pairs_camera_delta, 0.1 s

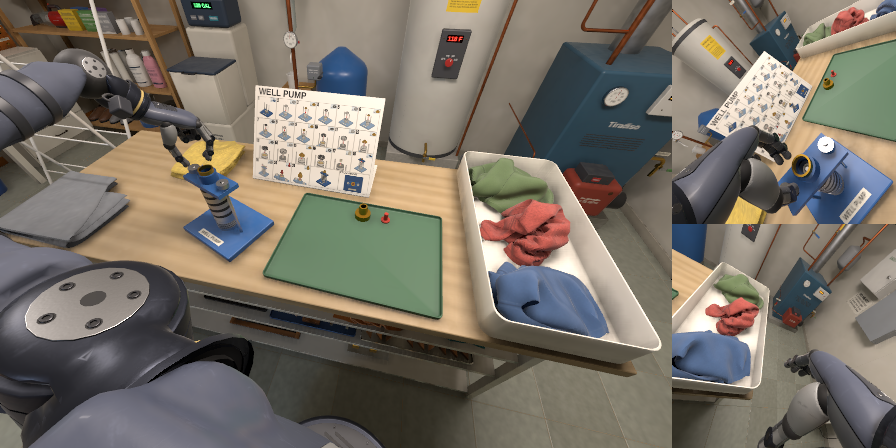R 536 134 301, 0 68 73, 59 -59 55, 96, tips 15 -12 123, 21 106 124, 4 106 125, -13 107 122, -28 104 102. L -328 -156 621, 0 68 73, -77 47 -44, 33, tips 15 -22 124, 24 -71 125, 7 -71 125, -10 -40 66, -22 -40 59. Base. Head 36 47. Camera 586, 0 -68 -73

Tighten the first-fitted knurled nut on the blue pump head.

R: position x=+0 y=+0 z=+0 | L: position x=+21 y=+10 z=-9 rotation rx=+0.0 ry=-6.3 rz=-6.7 grip=-1 thumb thumb_x=+0 thumb_y=+0 thumb_z=+0 index index_x=+0 index_y=+0 index_z=+0 middle middle_x=+0 middle_y=+0 middle_z=+0 ring ring_x=+0 ring_y=+0 ring_z=+0 little little_x=+1 little_y=+0 little_z=-1 | base forward=+0 left=+0 turn_left=+0.0 | head pan=-0.1 tilt=+0.0
